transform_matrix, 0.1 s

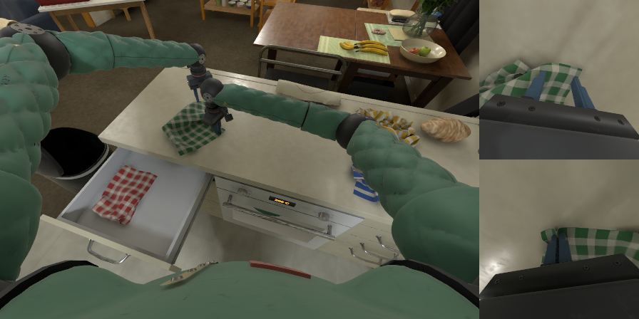R 743 98 926, 0 0 -100, -84 54 0, 3. L 947 182 948, 0 0 -100, 41 -91 0, 50. Base. Head 0 55. Camera 132 2 1577, 57 0 -82, 0 -100 0
right matrix: -0.539 -0.842 -0.001 0.743 -0.842 0.539 -0.003 0.098 0.003 -0.001 -1.000 0.926; gripper: 0.003
left matrix: 0.912 0.410 0.000 0.947 0.410 -0.912 -0.003 0.182 -0.001 0.002 -1.000 0.948; gripper: 0.050
base: 0.000 0.000 0.000
head: -0.002 0.959

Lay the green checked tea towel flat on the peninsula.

right matrix: -0.539 -0.842 -0.001 0.743 -0.842 0.539 -0.002 0.098 0.002 0.000 -1.000 0.923; gripper: 0.002
left matrix: 0.912 0.409 -0.001 0.947 0.409 -0.912 -0.003 0.182 -0.002 0.002 -1.000 0.937
